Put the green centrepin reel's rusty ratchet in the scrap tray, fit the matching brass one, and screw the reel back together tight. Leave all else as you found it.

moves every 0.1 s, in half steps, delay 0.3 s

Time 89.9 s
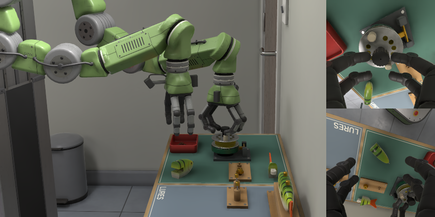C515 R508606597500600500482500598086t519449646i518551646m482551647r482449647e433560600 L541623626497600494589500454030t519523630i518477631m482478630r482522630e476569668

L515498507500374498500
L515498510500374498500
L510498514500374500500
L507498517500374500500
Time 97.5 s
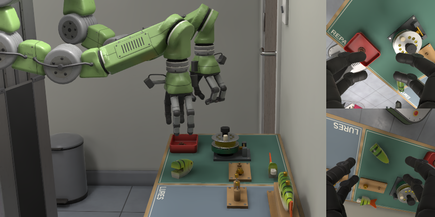C515 R508605598500600500482500598086t519449646i518551646m482551647r482449647e433561600 L528602648500600499569499428045t518531630i518470631m482470630r482530630e462565679

hold
hold
hold
hold
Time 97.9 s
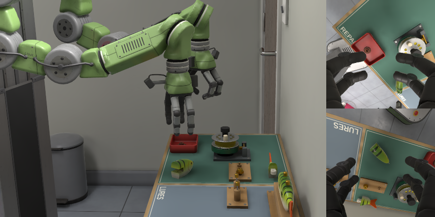C515 R508606597500600500482500598086t519449646i518551646m482551647r482449647e433561600 L527601650500600500573500432045t518531630i518470631m482470630r482530630e460564680

hold
hold
hold
hold
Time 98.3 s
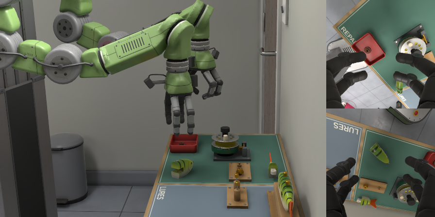C515 R508605597500600500482500598086t519449646i518551646m482551647r482449647e433561600 L526601650500600500573500432045t518531630i518470631m482470630r482530630e460564680

hold
hold
hold
hold
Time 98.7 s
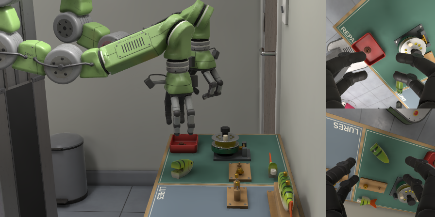C515 R508606597500600500482500598086t519449646i518551646m482551647r482449647e433561600 L526601650500600500573500432045t518531630i518470631m482470630r482530630e460564680

hold
hold
